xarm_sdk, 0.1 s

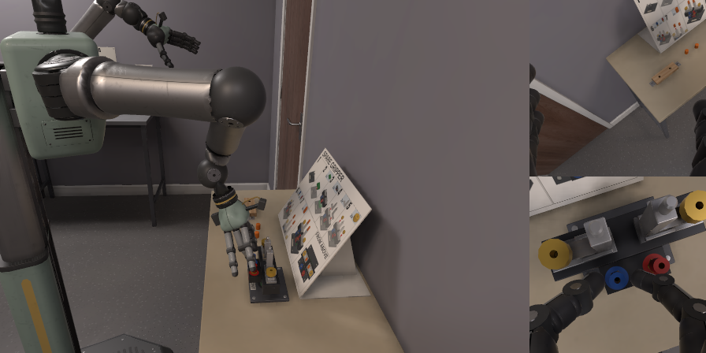R 421 -346 100, 33 -32 -89, -60 -80 6, 21, tips 0 -20 144, 23 97 134, 0 19 146, -23 99 132. L 450 309 526, 61 -56 -57, -79 -48 -38, 126, tips 0 76 145, 23 -74 147, 0 -74 147, -23 -74 147. Camera 77 -1025 657, 44 80 -41, 88 -47 3
right.set_servo_cartesian([421.2, -345.6, 100.1, 176.1, -27.0, -35.0])
right.set_gripper_position(141)
right.move_thumb(0.0, -20.1, 144.5)
right.move_index(23.0, 96.7, 134.4)
right.move_middle(0.0, 18.5, 146.4)
right.move_ring(-23.0, 99.3, 132.2)
left.set_servo_cartesian([449.7, 308.7, 526.4, -146.3, -47.2, -84.6])
left.set_gripper_position(850)
left.move_thumb(0.0, 75.8, 144.9)
left.move_index(23.0, -74.1, 146.5)
left.move_middle(0.0, -74.1, 146.5)
left.move_ring(-23.0, -74.1, 146.5)

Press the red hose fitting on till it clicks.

right.set_servo_cartesian([417.7, -352.3, 116.5, 178.9, -25.9, -28.8])
right.set_gripper_position(155)
right.move_thumb(0.0, -20.9, 144.7)
right.move_index(23.0, 100.7, 131.4)
right.move_middle(0.0, 19.3, 146.3)
right.move_ring(-23.0, 101.7, 129.5)
left.set_servo_cartesian([449.3, 308.9, 526.6, -146.2, -47.2, -84.7])
